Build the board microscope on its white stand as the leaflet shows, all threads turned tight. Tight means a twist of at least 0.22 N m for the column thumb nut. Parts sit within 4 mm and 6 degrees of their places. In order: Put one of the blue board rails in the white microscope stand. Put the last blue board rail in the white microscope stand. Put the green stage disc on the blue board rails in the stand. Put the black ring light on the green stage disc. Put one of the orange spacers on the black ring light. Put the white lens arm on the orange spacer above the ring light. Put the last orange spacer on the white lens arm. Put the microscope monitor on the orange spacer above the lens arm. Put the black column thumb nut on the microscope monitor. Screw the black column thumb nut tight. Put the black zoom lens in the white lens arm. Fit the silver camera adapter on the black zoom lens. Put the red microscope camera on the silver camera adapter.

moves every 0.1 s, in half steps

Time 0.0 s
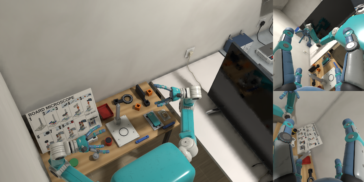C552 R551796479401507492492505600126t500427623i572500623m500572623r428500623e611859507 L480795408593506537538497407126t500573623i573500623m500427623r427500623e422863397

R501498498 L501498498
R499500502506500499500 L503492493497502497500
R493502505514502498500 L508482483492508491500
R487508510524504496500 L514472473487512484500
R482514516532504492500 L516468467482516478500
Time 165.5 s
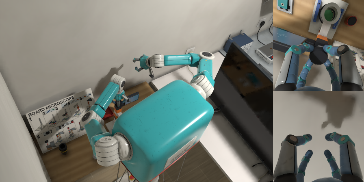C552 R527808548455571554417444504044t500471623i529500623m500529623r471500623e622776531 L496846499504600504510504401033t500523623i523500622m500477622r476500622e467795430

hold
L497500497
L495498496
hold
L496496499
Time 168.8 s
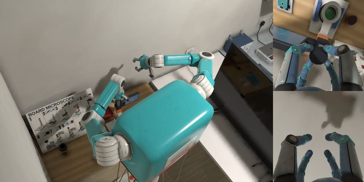C552 R527808548455571554417444504044t500471623i529500623m500529623r471500623e622776531 L495846500504600504510504401033t500523623i523500622m500477622r476500622e467794431

L500504500
hold
L500500497
L501498498
L502500501
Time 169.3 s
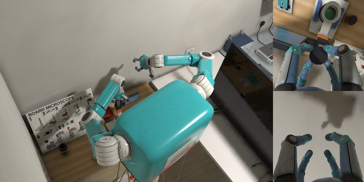C552 R527808548455571554417444504044t500471623i529500623m500529623r471500623e622776531 L495846500504600504510504401033t500523623i523500622m500477622r476500622e467794431

hold
L501502498
hold
L503504500
L503502497
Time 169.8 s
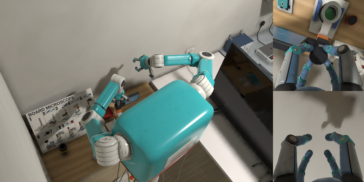C552 R527808548455571554417444504044t500471623i529500623m500529623r471500623e622776531 L496846500503600504510504401033t500523623i523500622m500477622r476500622e467794431

L501500496
hold
L503502497
L501502498
L501504498
hold
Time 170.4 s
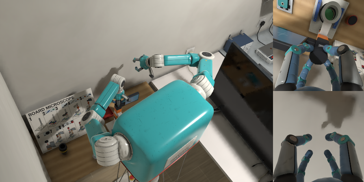C552 R527808548455571554417444504044t500471623i529500623m500529623r471500623e622776531 L496846500503600504510504401033t500523622i523500622m500477622r476500622e467794431

L502502494
L502500491
L503500493
L501498493
L499498492
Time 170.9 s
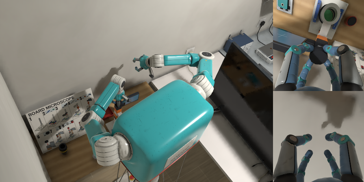C552 R527808548455571554417444504044t500471623i529500623m500529623r471500623e622776531 L496846499503600504510504401033t500523623i523500622m500477622r476500622e466795430

hold
L497496497
L496496499
L500498500
L502502501
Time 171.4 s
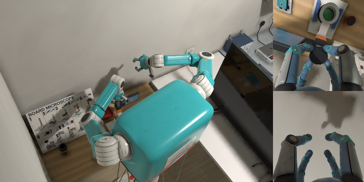C552 R527808548455571554417444504044t500471623i529500623m500529623r471500623e622776531 L495846499504600504510504401033t500523623i523500622m500477622r476500622e466795430

L501504498
L501502498
L503502500
L503502500
L503502500
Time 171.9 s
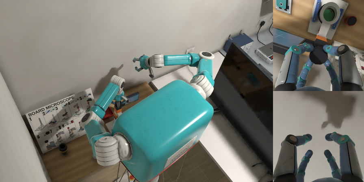C552 R527808548455571554417444504044t500471623i529500623m500529623r471500623e622776531 L495847499503600504510504401033t500523623i523500622m500477622r476500622e466796430

L501504498
L501504498
L502502501
L502502501
L502504501
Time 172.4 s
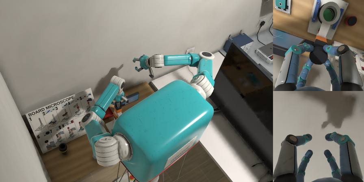C552 R527808547455571554417444504044t500471623i529500623m500529623r471500623e622776531 L495848499503600504510504401033t500523623i523500622m500477622r476500622e467796430

L501504498499500502500
hold
L501504498497500500500
L501504498497500500500
L501502498497500500500
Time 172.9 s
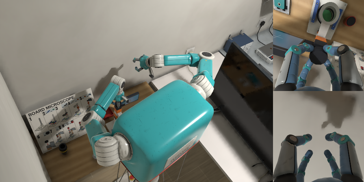C552 R527808548455571554417444504044t500471623i529500623m500529623r471500623e622776531 L495848499503600502510502401033t500523623i523500622m500477622r476500622e467795430

L500498500500500500500
hold
hold
hold
hold
L501498498502522501500
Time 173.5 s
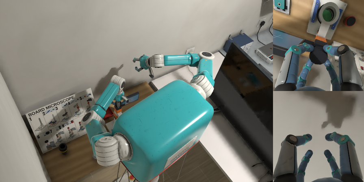C552 R527808548455571554417444504044t500471623i529500623m500529623r471500623e622776531 L495848499503600502508502400033t500523623i523500623m500477622r476500622e467795430

L501498498502542501500
L501498498502550501500
L501498498502548501500t500488495i483500493m500517493r517500493
L501498498500528500500t500496499i494500498m500506498r506500498
L500498500t500501500i501500500m500499500r499500500
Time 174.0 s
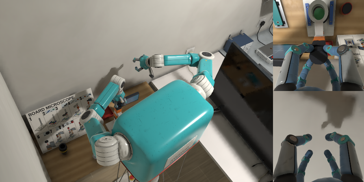C552 R527808548455571554417444504044t500471623i529500623m500529623r471500623e622776531 L495848499503600502473502404035t500524623i524500623m500476623r476500623e466793431

Lt500502500i502500500m500498500r498500500
Lt500503500i503500500m500497500r497500500
L501498498t500504500i504500500m500496500r496500500
L500498497499500502500t500512500i513500500m500488500r488500500
L499496494t500519500i520500500m500481500r480500500
L499496494500500503500t500525500i526500500m500475500r474500500
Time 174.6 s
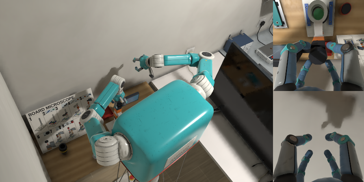C552 R527808548455571554417444504044t500471623i529500623m500529623r471500623e622776531 L495848498503600501473502404058t500536623i535500623m500465623r465500623e466793431

L499498494t500519500i520500500m500479500r480500500
L501498493497500503500
L500498490
L500496490500500503500
L497498487t500501500
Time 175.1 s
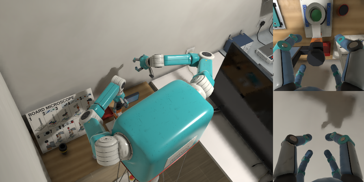C552 R527808548455571554417444504044t500471623i529500623m500529623r471500623e622776531 L495848497500600500473500404097t500555623i555500623m500445623r445500623e465793431

L497498487i501500500
L497498487
L496498486
L495498483
L495496481
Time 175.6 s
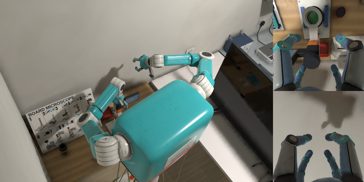C552 R527808548455571554417444504044t500471623i529500623m500529623r471500623e622776531 L494848493500600500473500404098t500556623i555500623m500444623r445500623e462795428

L494496475
L498496470
L514496467
L532496464498500499500m500509501
L531496455m500514502
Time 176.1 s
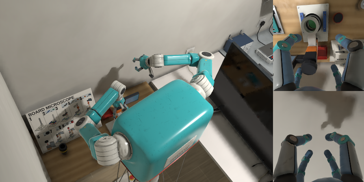C552 R527808548455571554417444504044t500471623i529500623m500529623r471500623e622776531 L496848486500600500473500404109t500556623i555500623m500434621r445500623e460799424

L515496453m500516502
L489498460m500512501
L473498473m500502500
L473500499m500497500
L478498521
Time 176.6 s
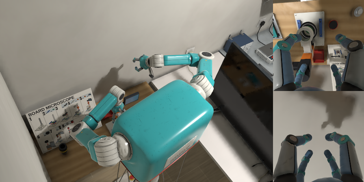C552 R526808548455571554417444504044t500471623i529500623m500529623r471500623e622776531 L493848478500600500473500404095t500556623i555500623m500448623r445500623e455802418

L469498529
L455498533m500493500
L458502543m500486499
L477502548m500482499
L505500535m500483498
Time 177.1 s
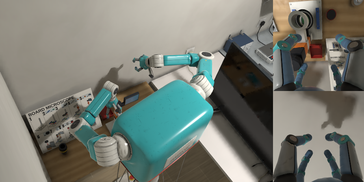C552 R526808548455571554417444504044t500471623i529500623m500529623r471500623e622776531 L485848487501600500473500404095t500556623i555500623m500447624r445500623e455797422

L525496517m500493499
L535496498m500501500
L541496487m500504501
L547498476m500507501
L549496465m500512502
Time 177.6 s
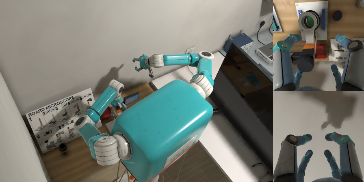C552 R526808548455571554417444504044t500471623i529500623m500529623r471500623e622776531 L493848488500600500474500404109t500556623i555500623m500433621r445500623e460798424

L535496454m500515502
L513498452m500516502
L487500459
L473498473m500501500
L473498499m500496500
